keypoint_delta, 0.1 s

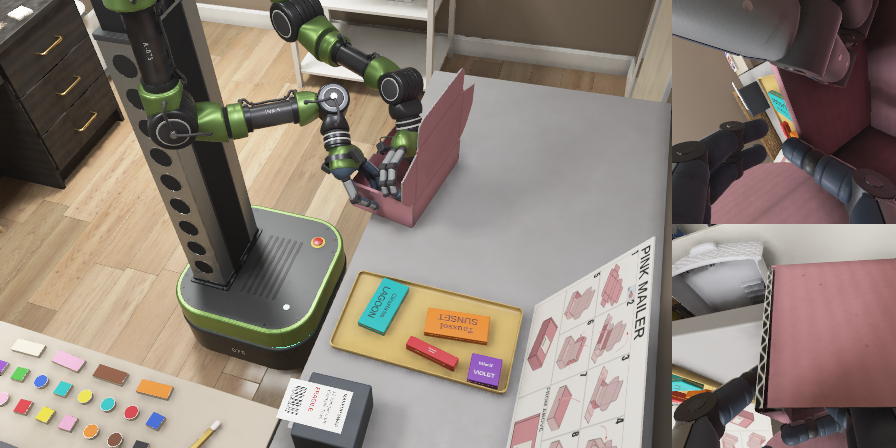R -3 1053 997, 53 76 -36, 51 5 86, 6, tips 0 -12 145, 12 12 146, -12 10 145. L 45 1005 968, -28 39 -88, 59 79 16, 11, tips 0 7 140, 12 -21 147, -12 -21 146. Base. Camera 1096, -7 75 66, 100 9 0

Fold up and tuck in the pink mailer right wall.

R501499500502501505496500494t500519491i500488495m500482491 L497492500522541512471468495t500546507i500502499m500502500 B500500500
